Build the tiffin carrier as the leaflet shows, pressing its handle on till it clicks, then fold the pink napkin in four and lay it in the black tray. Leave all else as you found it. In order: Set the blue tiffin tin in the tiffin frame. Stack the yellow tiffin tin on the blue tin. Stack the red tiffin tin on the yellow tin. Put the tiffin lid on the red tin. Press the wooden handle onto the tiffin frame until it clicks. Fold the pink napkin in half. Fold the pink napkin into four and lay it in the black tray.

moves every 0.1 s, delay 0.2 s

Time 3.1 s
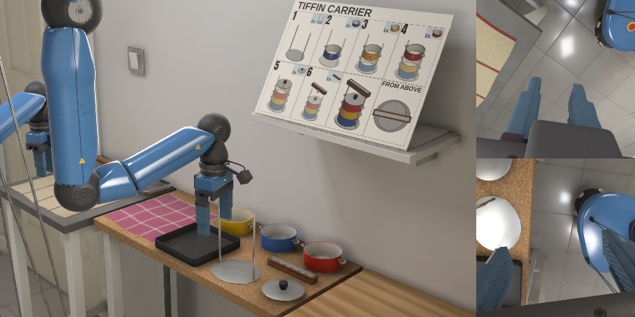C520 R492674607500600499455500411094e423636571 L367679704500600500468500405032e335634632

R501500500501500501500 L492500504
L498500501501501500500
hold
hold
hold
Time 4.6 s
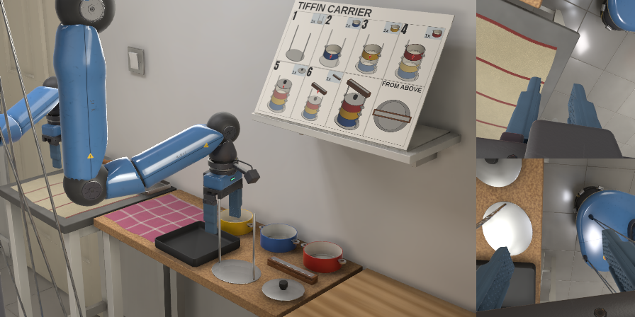C520 R498674611500600500448500415094e427636579 L377680726500600500444500417032e346634653

B537501463
B535502465
B532502468
B529502471
B525501475
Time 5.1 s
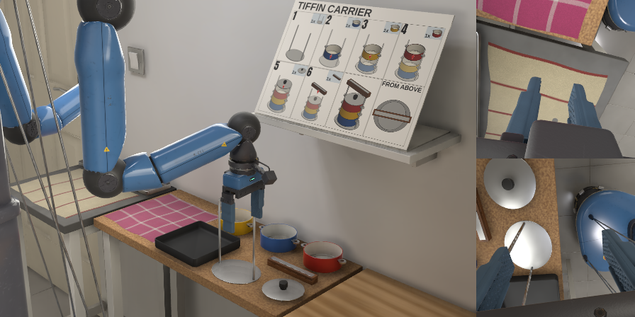C520 R509675611500600500436500423094e435636590 L406680742500600500433500426032e365634674

B520501479
B514501485
B509501491
L498499499500500500500
L498499499
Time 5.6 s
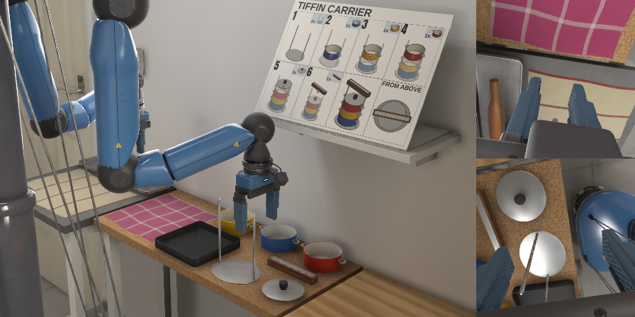C520 R516675611500600500430500429094e440636596 L425680750500600500427500432032e378634686

hold
R499499499
hold
hold
R505503505501500499460
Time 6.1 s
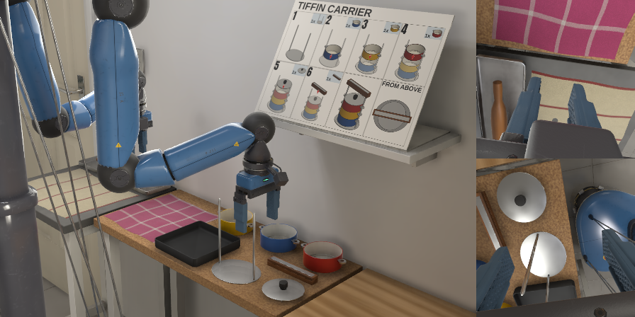C520 R516674610500600500429500429094e441636597 L426680750500600500426500432032e379634687

R509506509502500498460
R516511516504500496460
R524516524506500493460
R528520531507500493460
R529522534507500493464
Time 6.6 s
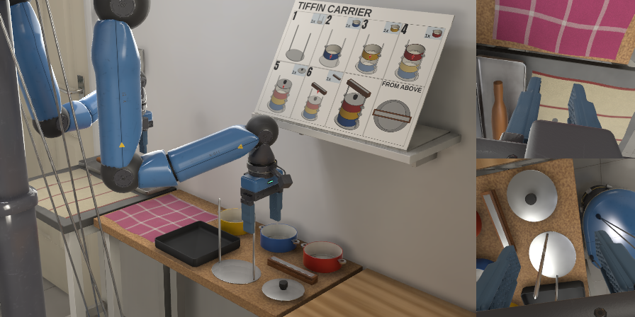C520 R521677614503600504429505430073e443636597 L426680750500600500426500432032e379634687

R525523536506500494500
R518524537504500496500
R510524539
R503524541
R498522543497500503500
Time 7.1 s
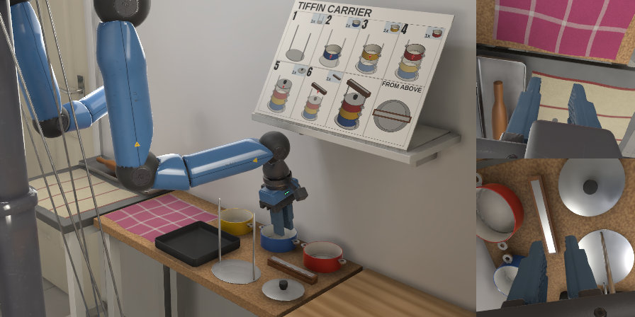C520 R534690633514598514430519431023e451636599 L426680750500600500426500432032e379634687

R496520543494500506500
R496516541493500507500
R496513536493500508500
R496508526494500506500
R497504515496500504500
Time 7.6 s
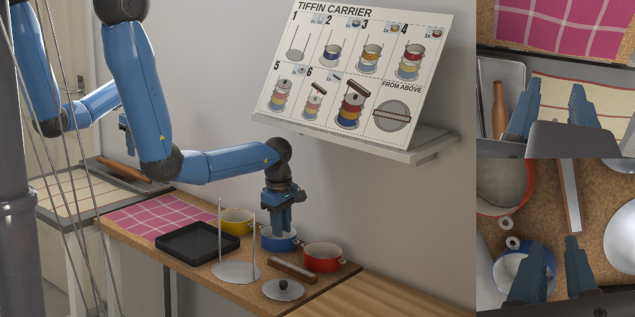C520 R534702656507600506429509430023e464634609 L426680750500600500426500432032e379634687

R498502506
R499500501
hold
hold
R495502505
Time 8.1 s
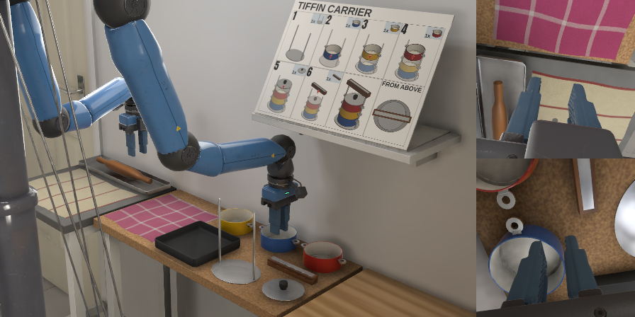C520 R533705665500600500429500430023e471631617 L426680750500600500426500432032e379634687

R490505511
R484509516
R482513519
R487519513
R494522505501500500500
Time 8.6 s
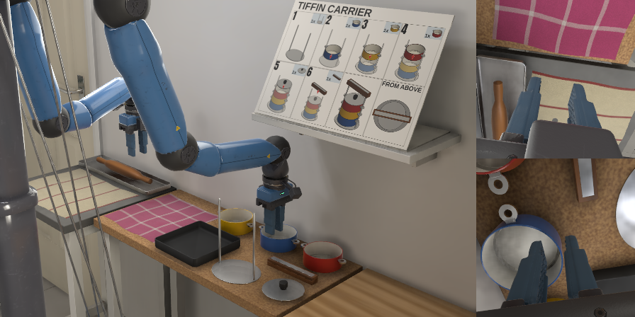C520 R528707669500600500429500430023e470631618 L426680750500600500426500432032e379634687

R499519501
R500514500
R500507500
R500502500
hold
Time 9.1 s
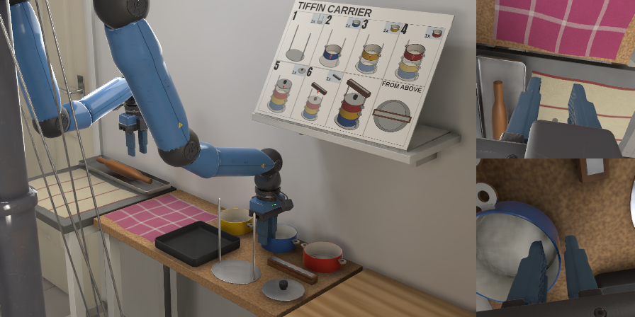C520 R525717672500600500429500430023e471630621 L426680750500600500426500432032e379634687

R499500500500500500478
hold
hold
hold
hold
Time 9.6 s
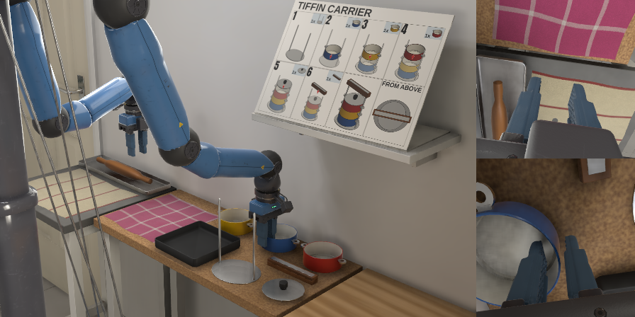C520 R525718672500600500429500430023e471629621 L426680750500600500426500432032e379634687

hold
hold
hold
R498493498
R495485494501500499500
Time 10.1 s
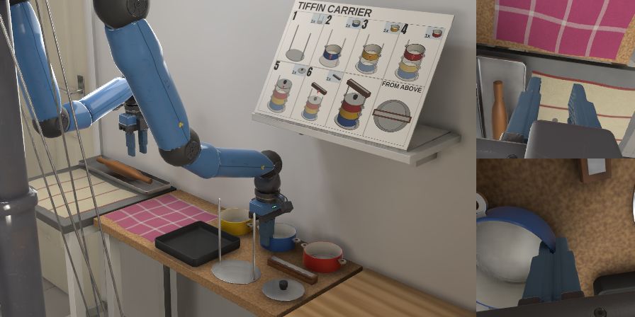C520 R525718672500600500429500430004e471629621 L426680750500600500426500432032e379634687

R489477487503500497500
R481470480504500496500
R476466473503500496500
R475464468503500497500
R476464466502500498500
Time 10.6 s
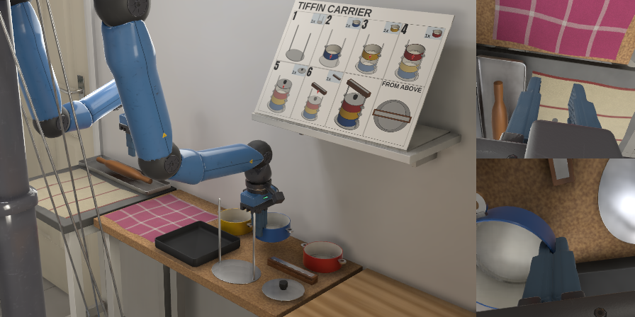C520 R518707666504600505429506430004e460634611 L426680751500600500426500432032e379634687

R478464466
R478463467
R478462468498500502500
R476466468496499504500
R475473469496500504500
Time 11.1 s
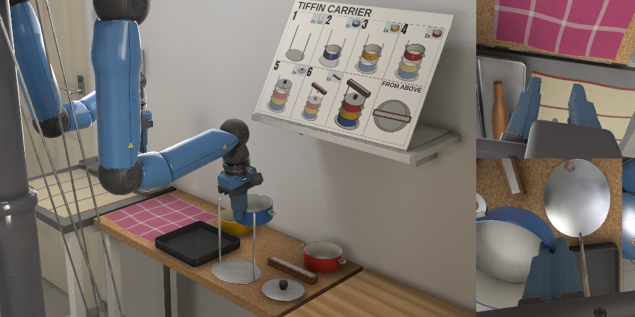C520 R505686647507600507429510430004e441636594 L426680750500600500426500432032e379634687

R480483477496500504500
R487492485497500503500
R494497493498500502500
hold
hold
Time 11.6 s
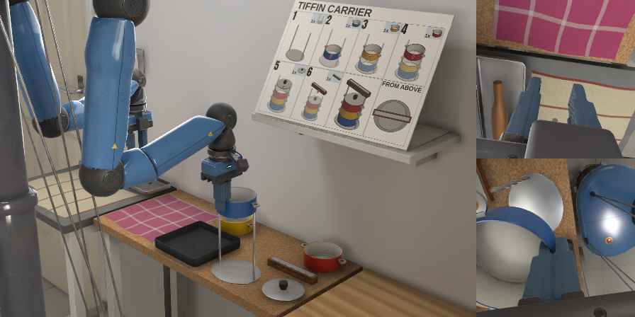C520 R495675635501600501430501429004e433635588 L426680750500600500426500432032e379634687

R500500500
hold
R499501499500502500500
R499502499500505500500
R499505499500506499500
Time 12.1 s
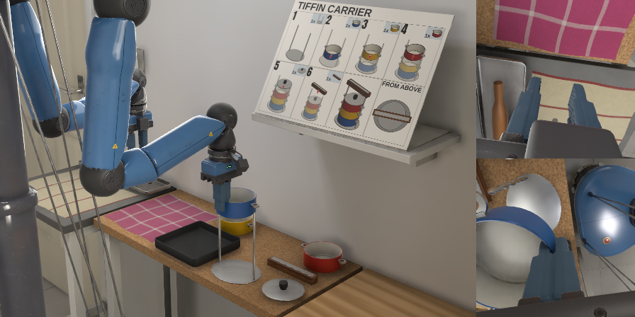C520 R495676634500600500429500429004e433635588 L426680750500600500426500432032e379634687

R499508499500506499500
R499511500
R499516500
R500524500501500500500
R500532500
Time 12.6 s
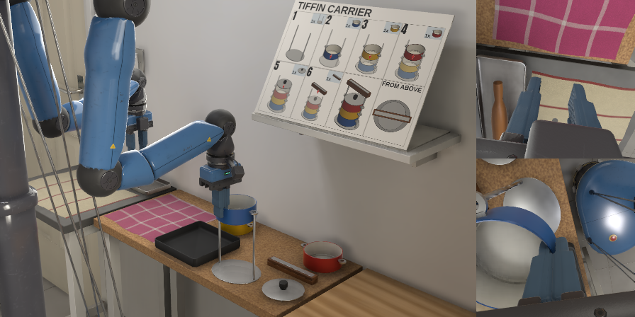C520 R495680634500600500423500436004e432634587 L426680750500600500426500432032e379634687

R500539500
R500543500
R500544500
R500542500
R500533500
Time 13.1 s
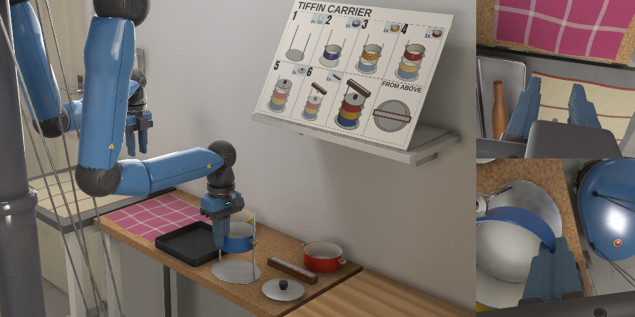C520 R495701634500600500423500436004e431634586 L426680750500600500426500432032e379634687

R500523500
R500515500
R499510499
R499505499
R500501500
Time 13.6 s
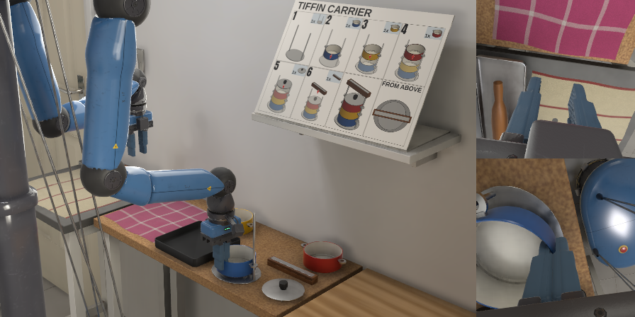C520 R495717634500600500423500436004e433635588 L426680750500600500426500432032e379634687

hold
hold
R500500500500500500518
hold
hold
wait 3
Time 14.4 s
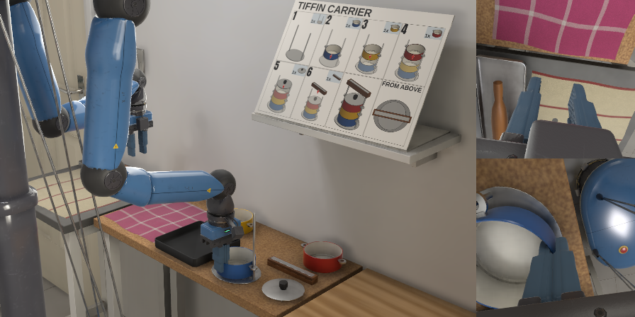C520 R494717634500600501423500436008e433635588 L426680750500600500426500432032e379634687

hold
hold
R500496500
R500489500
R501483500
R502479501
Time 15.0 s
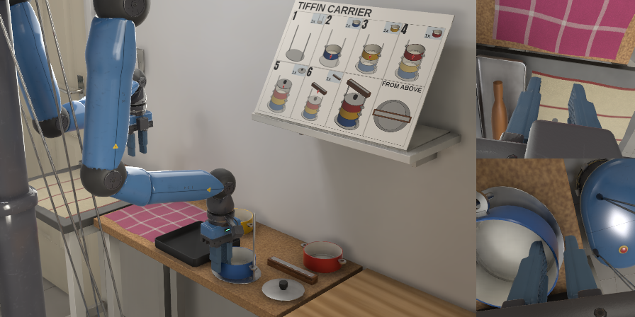C520 R495716634500600501423500436022e433635588 L426680750500600500426500432032e379634687

R509480506499499501500
R520485513498499502500
R529490519497499503500
R531494525497498503500
R524497530497498503500
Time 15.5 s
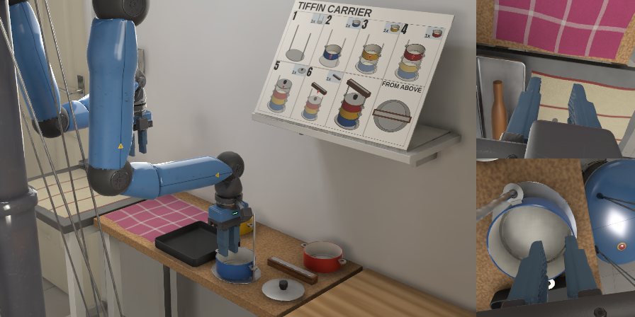C520 R501706638498600499424498435022e436635590 L426680750500600500426500432032e379634687

R511499533498498502500
R500499538
R493499545501499499500
R490499551502498499500
R490499553502498498500
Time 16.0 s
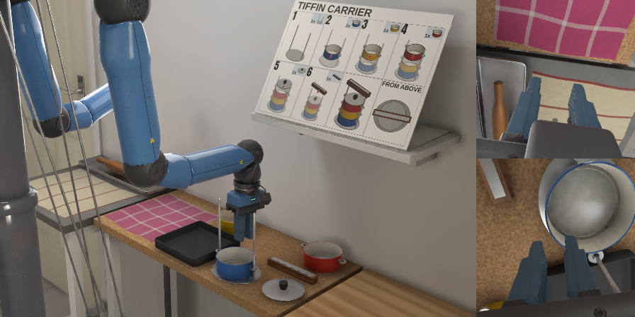C520 R508706657495600495426493433022e453636604 L426680750500600500426500432032e379634687

R492499552503499498500
R493498549503499498500
R495498540503499498500
R497498526
R498499513
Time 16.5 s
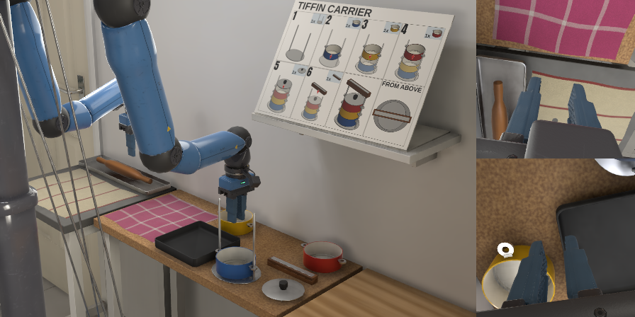C520 R503705685499600498428498430022e460633619 L426680751500600500426500432032e379634687

R499499505501500500500
hold
hold
hold
R495502504
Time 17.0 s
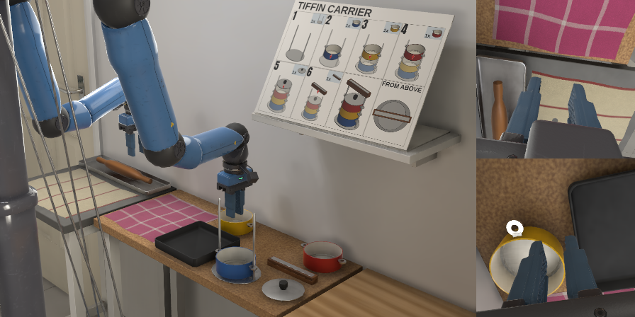C520 R503705690500600500428500430022e462631624 L426680750500600500426500432032e379634687

R490505510
R485508516500499499500
R482512518
R487515513500499500500
R494517506
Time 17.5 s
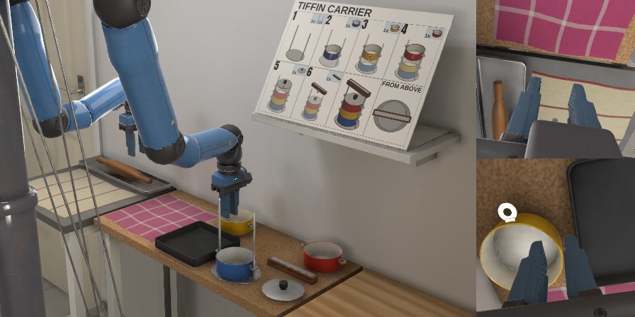C520 R498708696501600500429500429022e462630626 L426680750500600500426500432032e379634687

R498516501
R500512500
R500507499
R500502499
hold
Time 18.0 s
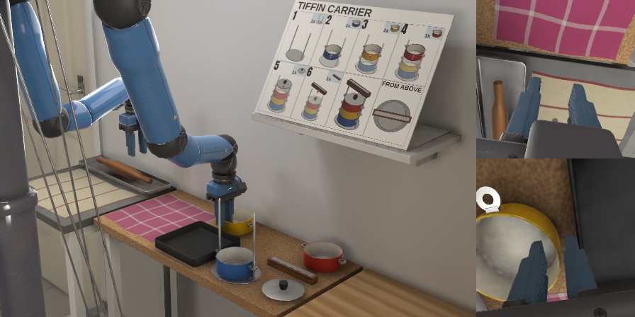C520 R495716698500600500430500429022e462628631 L426680750500600500426500432032e379634687

R500499500500500500478
R500500500
hold
hold
hold
hold
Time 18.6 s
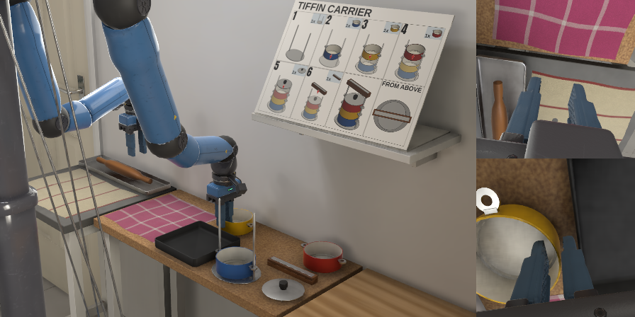C520 R495716698500600500430500429011e462628631 L426680750500600500426500432032e379634687

hold
hold
R500493498501500500500
R501485495
R504474487501500499500
R505464480502500498500
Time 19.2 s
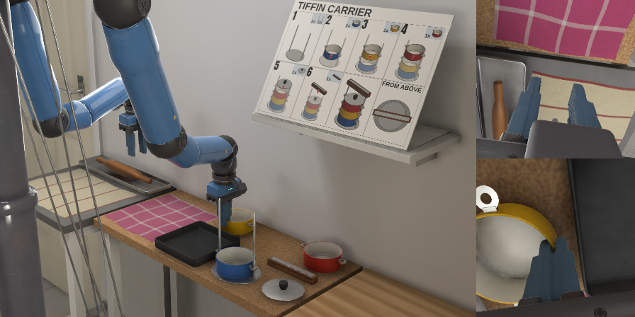C520 R495715698500600500429500429004e462629630 L426680751500600500426500432032e379634687

R506459474502500498500
R507458470502500498500
R506460466501500498500
R505464463500500498500
R504468459500500499500
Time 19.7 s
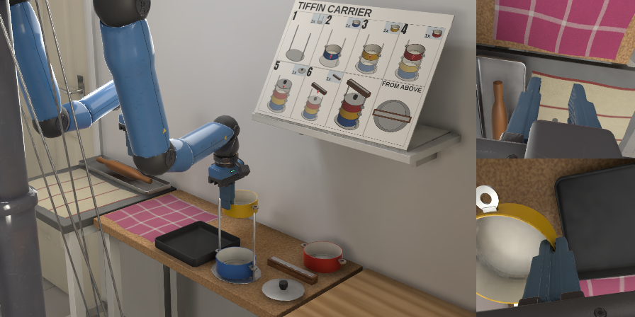C520 R498698688503600504430505429004e456634615 L426680750500600500426500432032e379634687

R503471455
R503476453
R503481450499500501500
R502485448498500501500
R500489449497500501500
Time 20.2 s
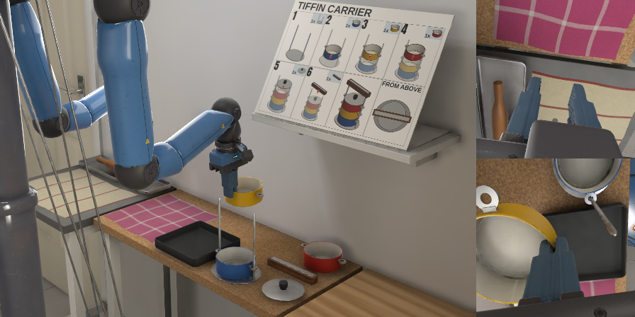C520 R500678663505600505430507429004e448636599 L426680750500600500426500432032e379634687

R493493455497500502500
R488496463497500502500
R489499474
R491502485499500501500
R495502494499500501500
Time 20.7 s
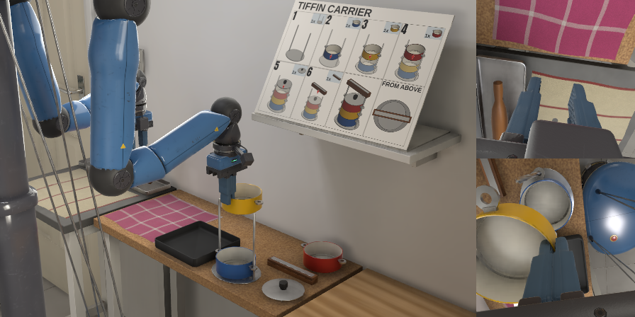C520 R499673639502600502429503429004e436635590 L426680750500600500426500432032e379634687

hold
hold
hold
R500503498500498500500
R499507497500496500500
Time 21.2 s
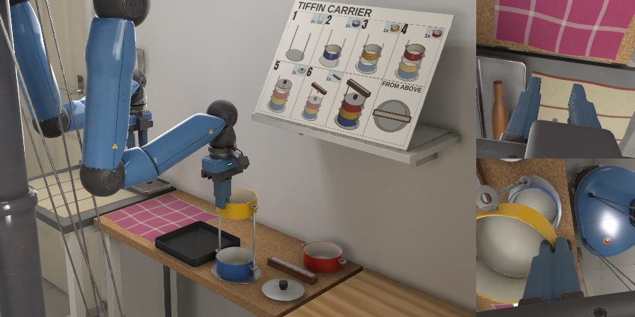C520 R496674634500600500429500429004e433635588 L426680750500600500426500432032e379634687

R499511498
R500516500
R500523500
R500530500
R500538500
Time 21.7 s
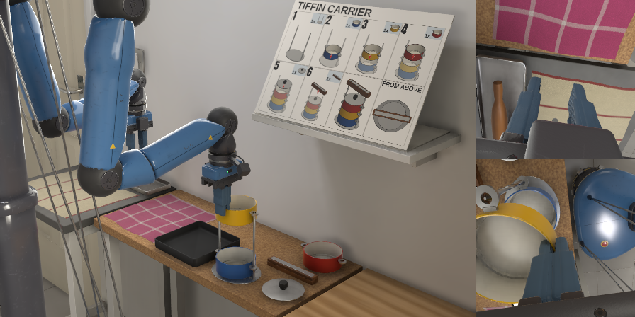C520 R496679633500600500432500427004e432634587 L426680750500600500426500432032e379634687

R500543500
R500537500
R500527500
R499518500
R500512500
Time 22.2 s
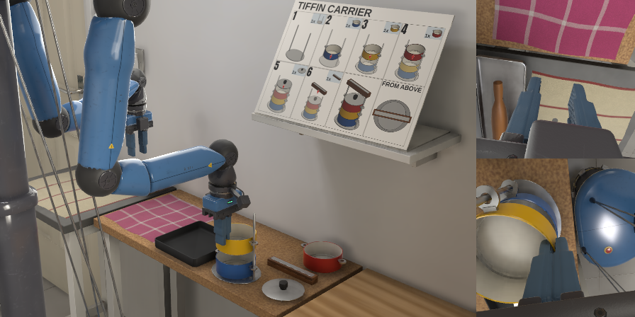C520 R496700633500600500432500427004e431634587 L426680750500600500426500432032e379634687

R500505500
R500501500
hold
hold
R500500500500500500519
hold
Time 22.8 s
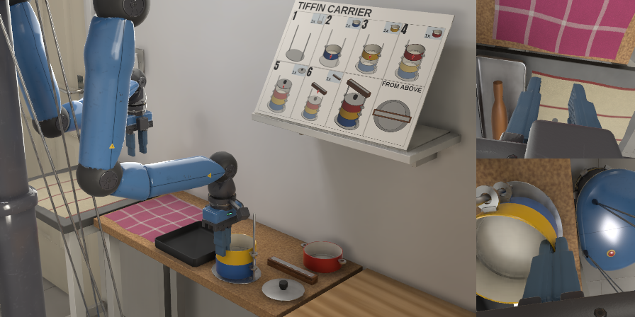C520 R496706633500600500432500427004e431634587 L426680750500600500426500432032e379634687

hold
hold
hold
hold
R500496500
R500491500
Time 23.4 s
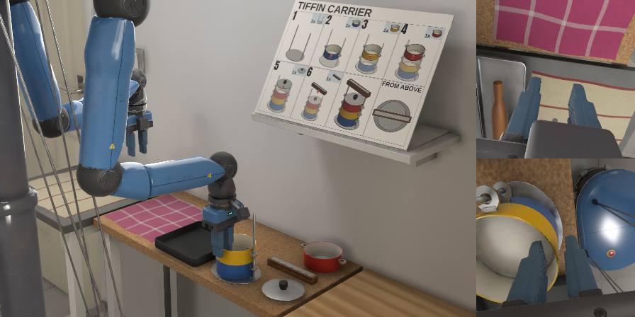C520 R496706633500600500432500427023e431634587 L426680750500600500426500432032e379634687

R501485498
R503481496
R510480491
R520481482500500501500
R529485476499501501500
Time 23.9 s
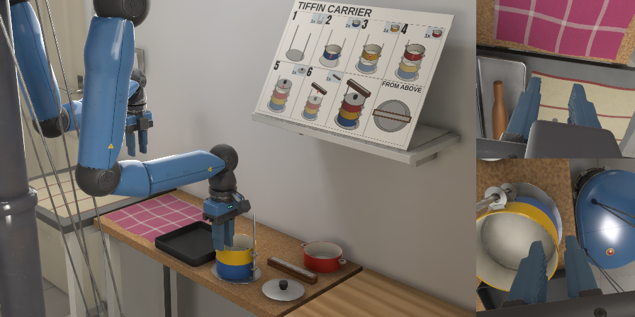C520 R496700632500600500432500427023e431634587 L426680750500600500426500432032e379634687

R536490474
R539497477
R540506483500501500500
R542512491
R546515498500501499500
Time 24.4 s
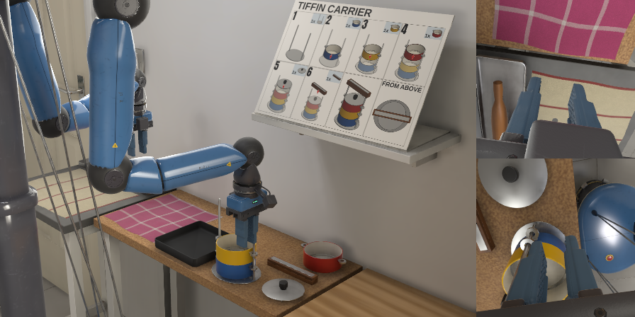C520 R510693621499600500431500427023e437636595 L426680750500600500426500432032e379634687

R547514505
R546512512500501499500
R545509518
R544508523500501499500
R540507525
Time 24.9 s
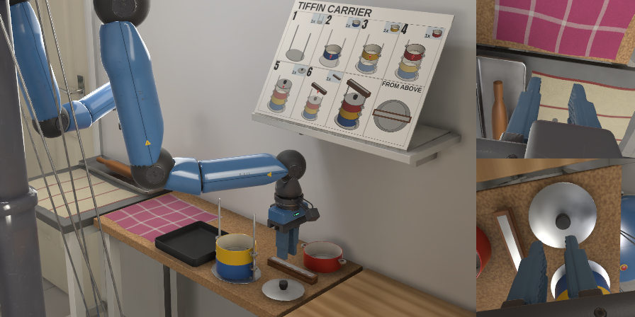C520 R537700621499600501430500429023e461635601 L426680750500600500426500432032e379634687

R535505526
R527504521
R518502514
R509501508
R503500503
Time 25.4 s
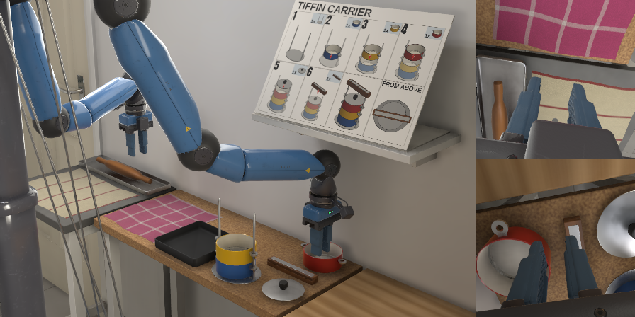C520 R558704634500600500429500429023e484627610 L426680750500600500426500432032e379634687

hold
hold
hold
R495502505
R490505511
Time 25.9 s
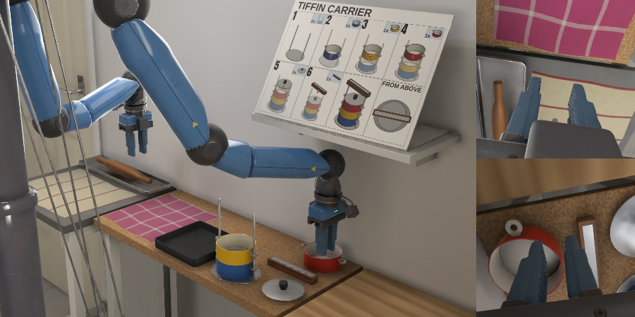C520 R561705636500600500429500429023e487625611 L426680750500600500426500432032e379634687

R485509517499500500500
R482514519
R486519514
R494521506
R499519501
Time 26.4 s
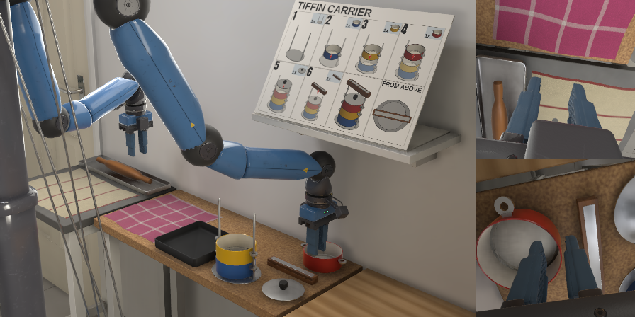C520 R555709642500600500429500429023e484626613 L426680750500600500426500432032e379634687

R500515500
R501508500
hold
hold
R499499500500500500478
